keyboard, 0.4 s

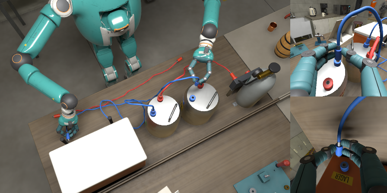R -392 1262 330, -24 89 -38, 88 37 30, 9, tips 0 -13 145, 12 12 147, -12 14 147. L 228 1015 508, -26 21 -94, -96 3 27, 9, tips 0 13 145, 12 -11 146, -12 -14 147. Base. Camera 2164, 0 92 39, 100 0 0

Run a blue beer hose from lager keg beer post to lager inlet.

R> d5 f3 s6 q6 j2 x9 L> a10 f7 s38 k1 x9
